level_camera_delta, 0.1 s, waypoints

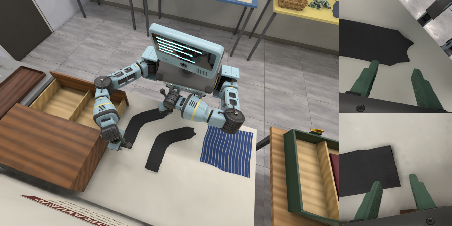R -245 926 320, 2 100 6, -25 6 -97, 44. L 14 871 535, -14 95 29, 95 5 30, 54. Base. Camera 969, 4 86 51, 100 -5 0

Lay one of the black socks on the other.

R500500500499500500500 L498545519503495502500 B501499500
